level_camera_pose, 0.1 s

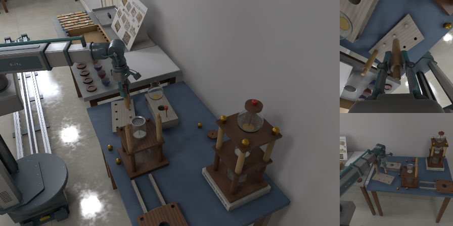R -220 827 1075, 4 100 -2, -47 0 -88, 21. Camera 1011, 0 67 75, 100 1 0
R445707519504600498453500412021

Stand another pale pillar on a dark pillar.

R445699504504600498460500408013
